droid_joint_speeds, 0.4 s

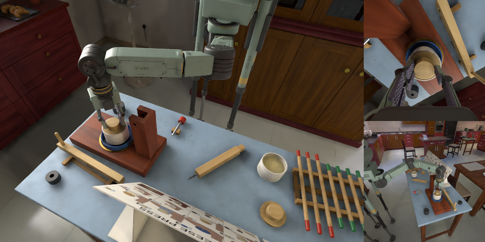R joints -19 108 90 78 72 94 67, 768 -218 941, 0 0 -100, 79 -61 0, 47. Torso joints 618. Base. Camera 1139 199 1518, -62 -25 -75, -41 91 3

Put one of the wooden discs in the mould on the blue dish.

[0.00, -0.01, 0.01, 0.00, 0.01, -0.01, 0.00, 0.48, 0.000, 0.000, 0.000, 0.000]
